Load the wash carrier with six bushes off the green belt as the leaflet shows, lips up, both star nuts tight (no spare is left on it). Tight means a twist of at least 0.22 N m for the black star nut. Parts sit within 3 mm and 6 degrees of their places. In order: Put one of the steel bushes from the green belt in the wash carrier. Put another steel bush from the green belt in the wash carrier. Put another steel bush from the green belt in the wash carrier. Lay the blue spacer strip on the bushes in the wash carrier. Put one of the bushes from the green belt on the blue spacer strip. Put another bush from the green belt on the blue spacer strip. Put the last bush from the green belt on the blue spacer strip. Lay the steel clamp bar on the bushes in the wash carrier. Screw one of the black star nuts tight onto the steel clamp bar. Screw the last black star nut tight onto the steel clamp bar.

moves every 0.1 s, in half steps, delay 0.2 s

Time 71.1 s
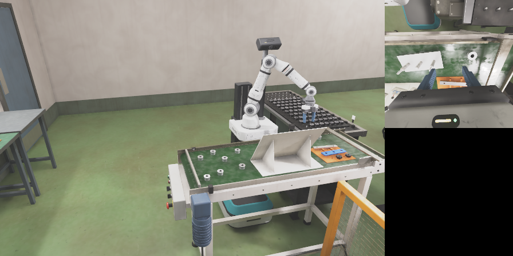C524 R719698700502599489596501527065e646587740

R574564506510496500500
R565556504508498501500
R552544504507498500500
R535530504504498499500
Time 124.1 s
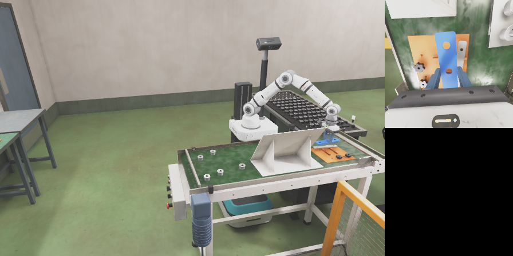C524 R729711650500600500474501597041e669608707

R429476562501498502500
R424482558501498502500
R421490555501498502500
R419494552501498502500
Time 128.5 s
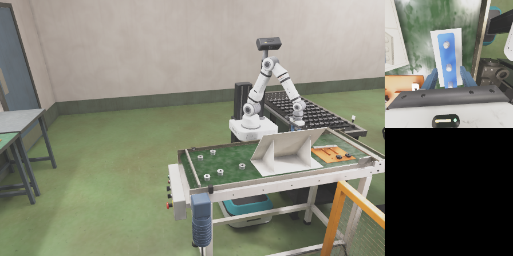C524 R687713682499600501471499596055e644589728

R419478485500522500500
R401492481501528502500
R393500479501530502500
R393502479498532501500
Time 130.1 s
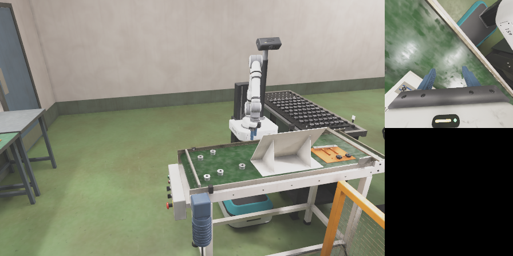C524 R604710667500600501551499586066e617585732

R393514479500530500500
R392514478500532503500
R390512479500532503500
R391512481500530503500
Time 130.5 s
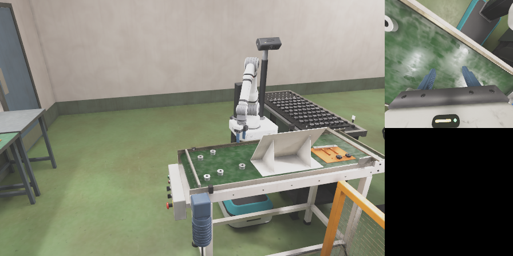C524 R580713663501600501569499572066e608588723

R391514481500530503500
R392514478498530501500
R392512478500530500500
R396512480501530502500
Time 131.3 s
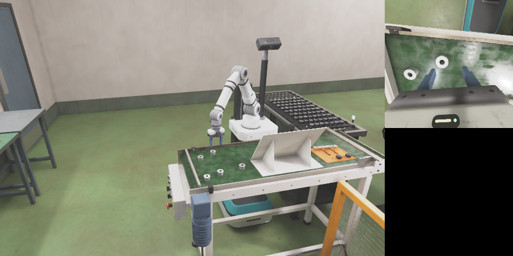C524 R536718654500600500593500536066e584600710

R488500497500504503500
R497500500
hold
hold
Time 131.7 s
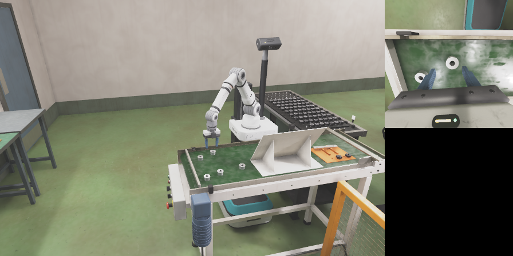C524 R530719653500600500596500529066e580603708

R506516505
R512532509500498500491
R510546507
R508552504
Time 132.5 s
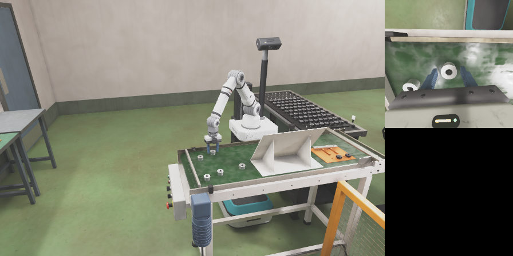C524 R532731655500600500595500530057e577606704

hold
hold
R500500500499500498470
hold
hold
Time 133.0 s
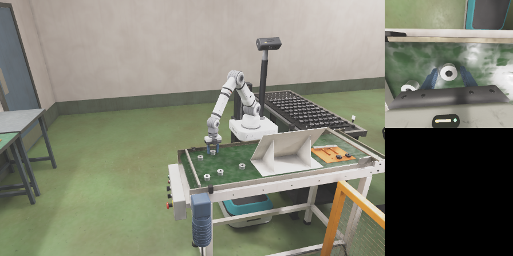C524 R532732655500600500595500530057e577607703

hold
hold
hold
R500490500
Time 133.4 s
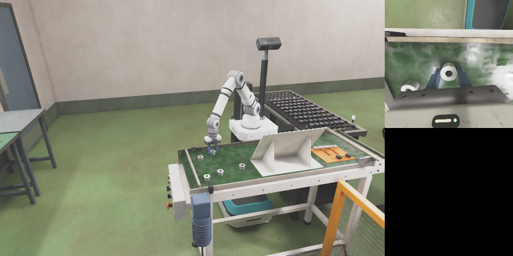C524 R532732655500600500595500530040e576607704

R501474502
R507452502
R521434505
R546440508
R575464514
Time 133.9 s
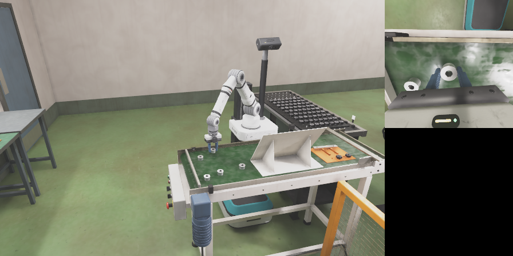C524 R533727655500600500595500530040e579604706

R595482517
R603486519
R604488520
R604488520
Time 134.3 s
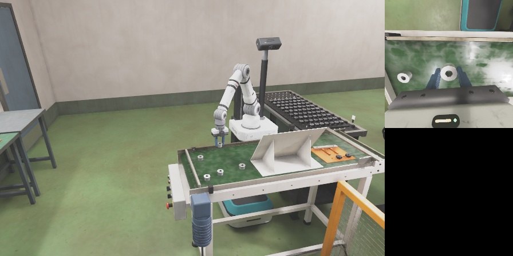C524 R548718658500600500595500530040e590596712

R603488519
R604488520
R604488520
R604488520
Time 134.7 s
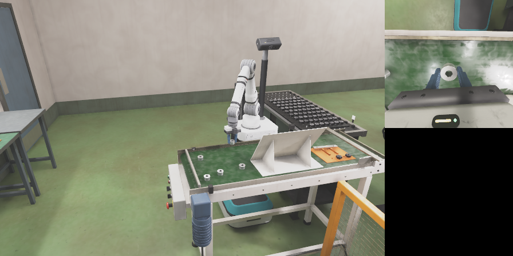C524 R570715662500600500595500530040e602590719

R603490519
R605490517
R606488519
R604488520
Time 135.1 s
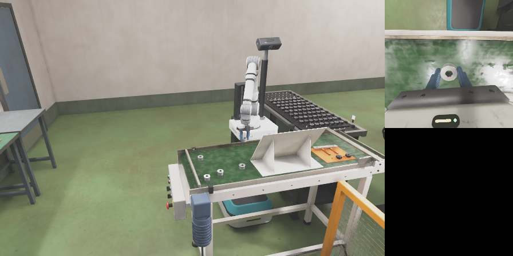C524 R593713666499600500595501530040e612586727

R604488520
R605488517
R605488517
R606488519500500497500
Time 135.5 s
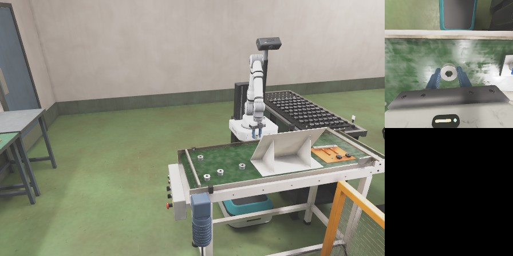C524 R615711671499600500595501530040e619584735

R604488520
R604488520
R605488517
R606488516
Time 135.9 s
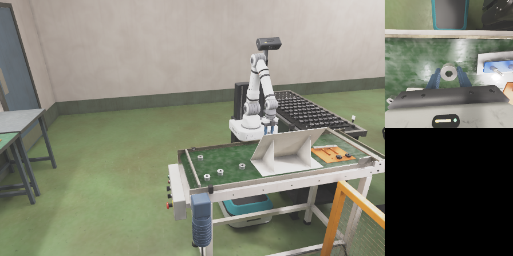C524 R638708675499600500595501530040e623584739

R607488518
R606490519
R606492519
R606492519
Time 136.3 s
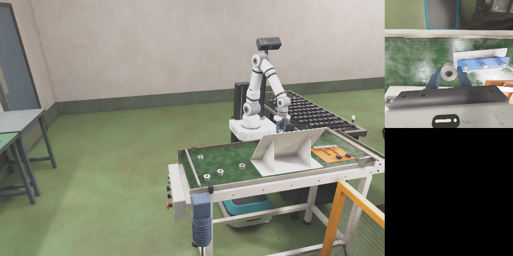C524 R661706679499600500595501530040e628584739

R606492519
R606492519
R599496517
R588500515
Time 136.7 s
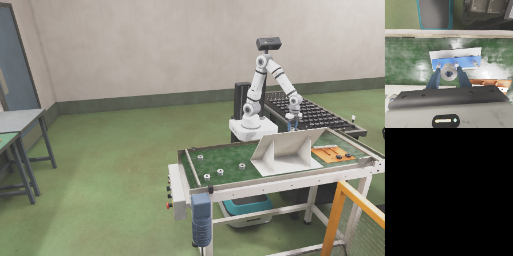C524 R683704684499600500595501530040e635585736

R562508509
R530514503500500497500
R507514500
hold
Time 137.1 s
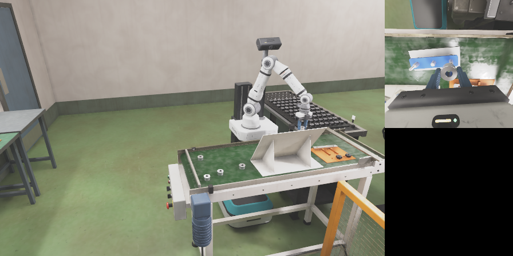C524 R701705687499600500595501530040e645588733

hold
hold
hold
hold
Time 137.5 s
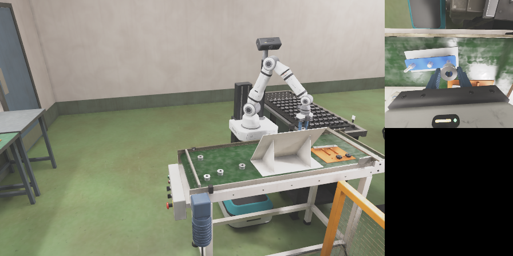C524 R702707687500600500595500530040e646588732

R500514500
R499530498
R500538497
R500538500
R498536501
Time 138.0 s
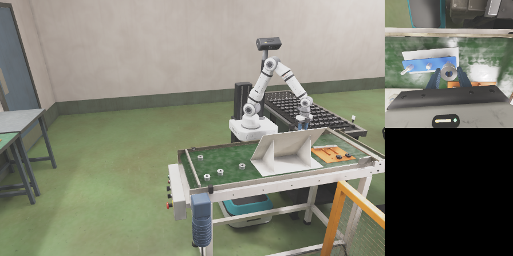C524 R702711687500600500595500530040e648589730

R498532501
R500526500
R500518500
R500508500
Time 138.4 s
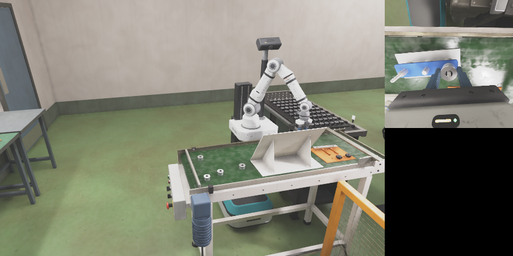C524 R702719687500600500595500530040e652591727

hold
hold
R500500500500500500515
R500500500500500500511
hold
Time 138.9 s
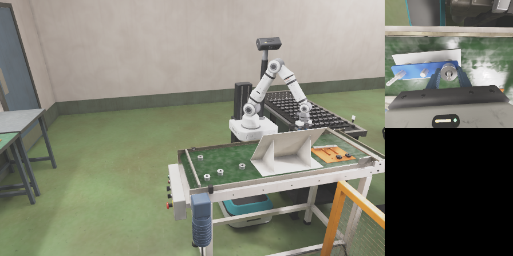C524 R702721687500600500595500530040e653592726

hold
R498490501
R498472501
R497450500
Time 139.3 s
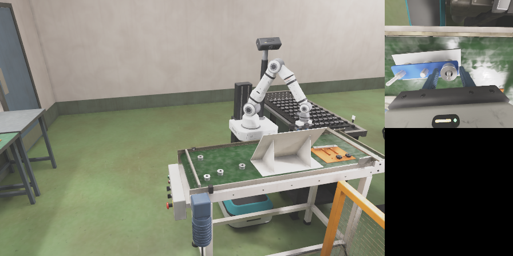C524 R702721687500600500595500530051e654592726

R496430498
R477434489500496500505
R447458475501490502500
R420482462501484502500
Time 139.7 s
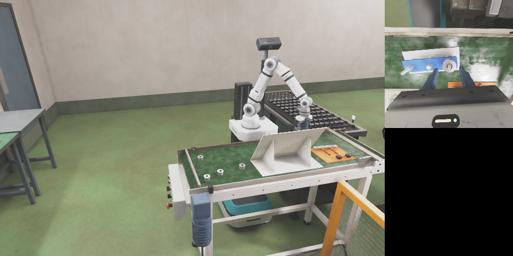C524 R701709686501600500595500531051e648589730

R407496454500480500500
R401500453500480500500
R400500455498480501500
R400500455500480503505
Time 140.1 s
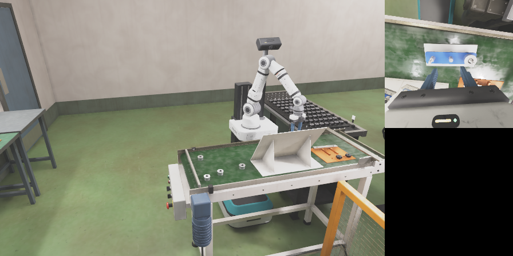C524 R686705679501600500591499540056e638586732

R400500452500480503500
R400502452498480501503
R400502452498480501500
R398500453500480503500
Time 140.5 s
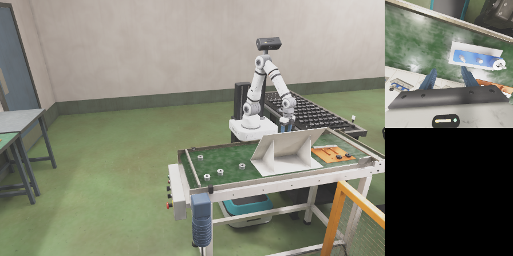C524 R662705668501600501583499555064e631585731

R398500453500480503500
R400500452500480503500
R400500452498480501500
R398502453498480501505
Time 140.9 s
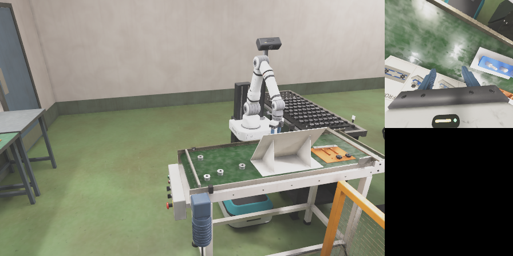C524 R640705658501600501574499567064e626586728

R398502453498480504500
R399500450498480504500
R400500452500478503497
R398502453501480502500
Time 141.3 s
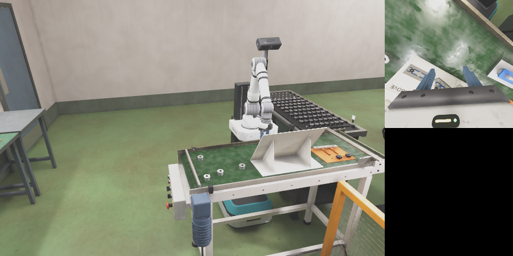C524 R618705648500600500563499577069e620588721

R398502453500480503500
R402502451498480501500
R405502448498480501500
R414510444500480503500
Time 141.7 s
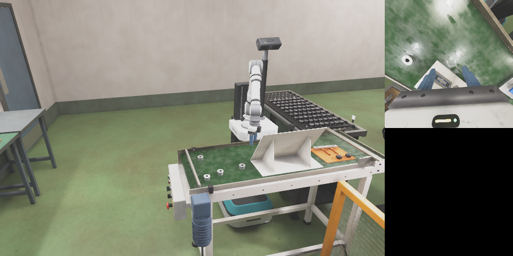C524 R597705638500600501550500586066e613591713

R429518438500480503500
R448528426498480501500
R465540419500480500500
R480544418500482500500
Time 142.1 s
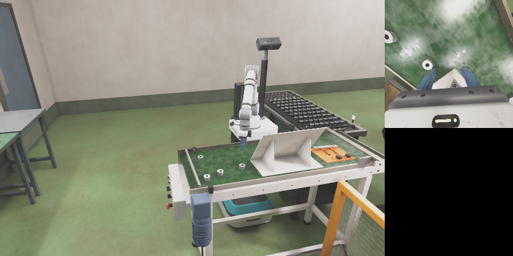C524 R580708625500600500537500593066e605598702

R490542425498484501500
R494532445498488501500
R498520464498494501500
R500510480498496501500
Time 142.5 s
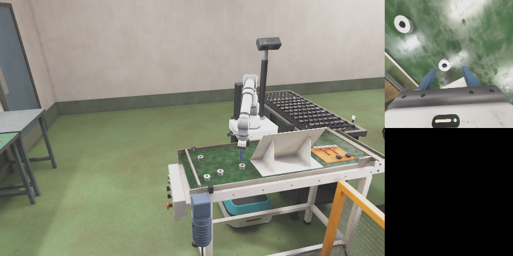C524 R575717608500600501524499597066e600610686

R500504493
hold
hold
hold
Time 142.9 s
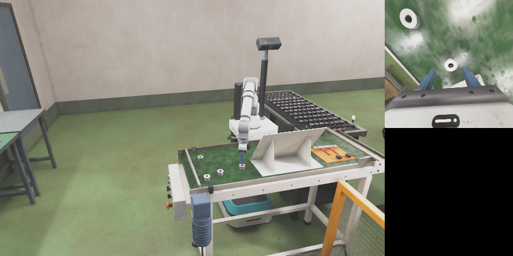C524 R575719605500600500522500598066e599614682

R502514503
R504532505500500500491
R504548505
R505556504
R504546505
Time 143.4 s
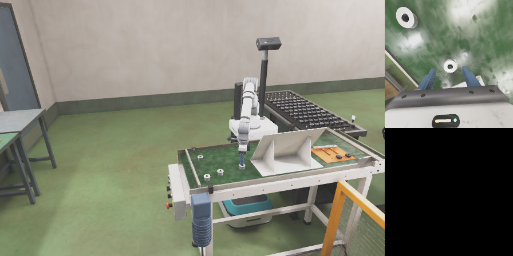C524 R575722605499600500522500598066e599615681

R501526502
R500510500
hold
R500500500
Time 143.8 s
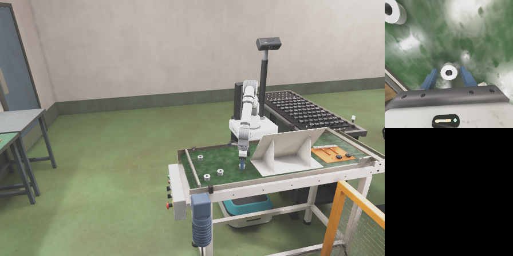C524 R576731606500600500522500598057e598619678

hold
R498500501499502498470
hold
R500498500500500500500
hold
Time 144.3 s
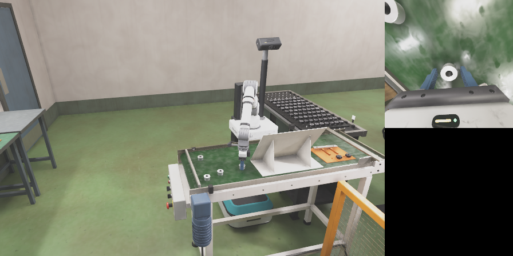C524 R576732606500600500522500597057e598619678

hold
hold
R500496500
R500482500
R500462503
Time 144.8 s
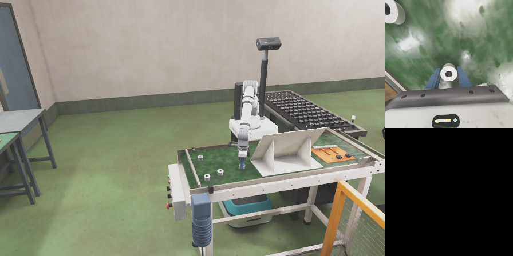C524 R576732606500600500522500597040e598619678

R504440512500502500500
R509424526500506500500
R520428550500512500500
R529442573500518500500
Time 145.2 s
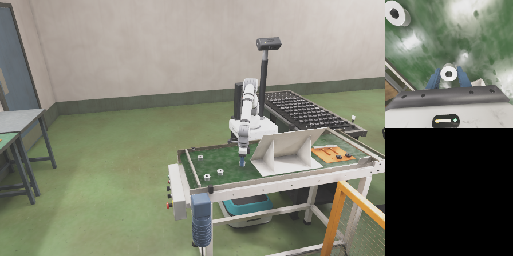C524 R576725607500600500523500597040e599615682

R536452583500520500500
R542458581502520499500
R554466574502520499500
R566476566502522499500
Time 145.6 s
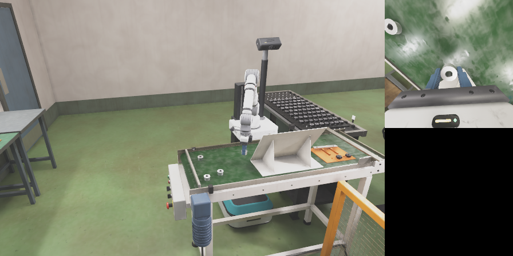C524 R582711620499600499534501594040e604601696

R577484560502522499500
R586492553502520499500
R591498550502520499500
R594500547500522500500
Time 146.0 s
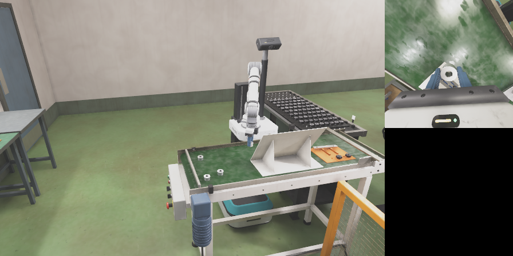C524 R595706635500600500549501587040e611593710

R594500547499522498500
R594498547500520497500
R594498547502520499500
R594500547502522499500
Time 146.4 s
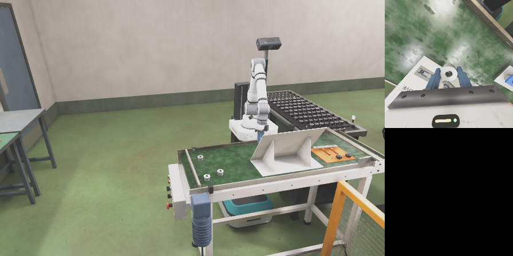C524 R616705646499600499562501578040e619588719

R594500547500522497500
R594498547500520497500
R594500547502520499500
R596500546502520499500
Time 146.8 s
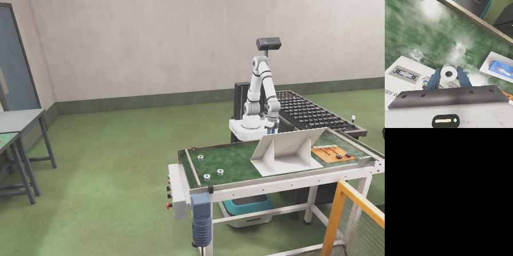C524 R636705656499600500574501567040e624586727

R594500547500522497500
R594498547499522498500
R596498549502520499500
R597500548502520499500
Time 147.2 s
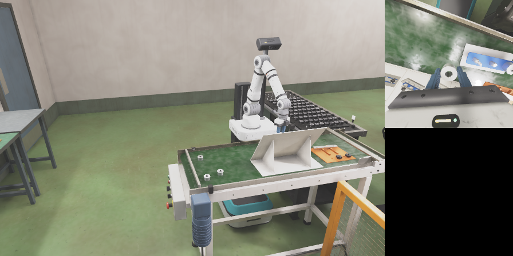C524 R656705667499600500584500555040e629585731

R595500545500520497500
R589500544500520497500
R569510536502518499500
R545522521502514499500
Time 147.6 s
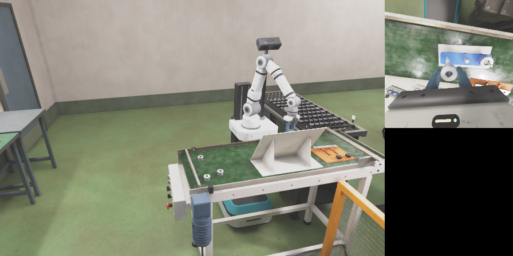C524 R676705677499600500591501541040e634585733

R523526508502510499500
R507522502500506500500
R501510502
R500502500
